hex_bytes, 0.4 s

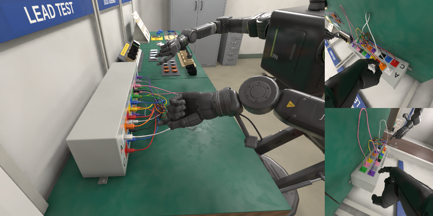R -32 281 883, -94 34 -3, 3 0 -100, 39, tips 15 21 124, 29 110 121, 6 40 64, -10 37 59, -22 37 55. L -6 272 329, -94 17 -29, 19 -44 -88, 0, tips 33 -78 95, 29 -110 121, 5 -40 64, -10 -38 58, -22 -38 54. Base. Camera 431, -1 56 83, 100 2 0

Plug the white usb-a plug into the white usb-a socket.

8027FC80780080080098E8008008008008008008008008008008008008008008007D558C7647A37DD940FFF800800800800800800800800800800800800800800800800800800
